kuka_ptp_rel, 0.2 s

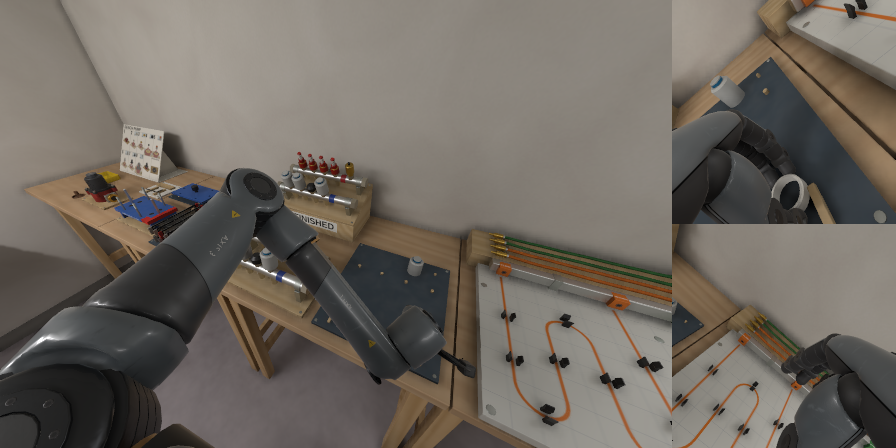R joints 75 138 -42 133 121 -69 27, 401 -365 404, -1 0 -100, 100 0 -1, 96, tips 17 -13 122, 29 106 123, 6 107 125, -18 107 121. L joints 93 37 -113 122 36 -68 122, 465 -42 16, 0 0 -100, -100 7 0, 30, tips 16 -23 123, 26 -70 124, 6 -69 124, -13 -40 64. Torso joints 664. Base. Head 22 36. Camera 131 33 575, 75 30 -58, 37 -93 0

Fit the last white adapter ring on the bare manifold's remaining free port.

L: GRIP(14.6)
L: SET_index({index_x 0.0, index_y 1.1, index_z -0.2})
L: SET_middle({middle_x 0.0, middle_y 0.9, middle_z 0.1})
L: SET_ring({ring_x -0.1, ring_y -0.1, ring_z -2.5})
